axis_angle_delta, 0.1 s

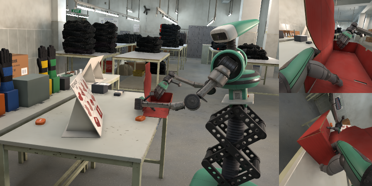R 560 -75 816, 41 25 -87, -22 96 17, 30, tips 15 25 124, 21 69 126, 4 69 125, -13 70 121, -27 72 109. L 553 172 803, -26 -75 -61, -70 58 -41, 96, tips 37 11 122, 21 -105 125, 4 -106 125, -13 -107 122, -29 -104 102. Base. Camera -86 1941 1305, 36 -91 -21, -92 -38 5

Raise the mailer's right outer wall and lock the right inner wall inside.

right position: 0.7 0.4 0.2; rotation: -0.25 -0.95 -0.20 9.8; gripper: 2.9; thumb: 0.0 0.0 0.0; index: 0.0 0.0 0.0; middle: 0.0 -0.1 0.0; ring: 0.0 -0.1 0.0; little: 0.0 0.0 0.0
left position: 0.0 0.1 -0.7; rotation: -0.19 -0.90 -0.40 1.6; thumb: -2.2 0.6 -0.2; index: 0.2 -0.5 -0.2; middle: 0.0 0.0 0.0; ring: 0.0 0.0 0.0; little: 0.0 0.0 0.0
base: 0.0 0.0 0.0
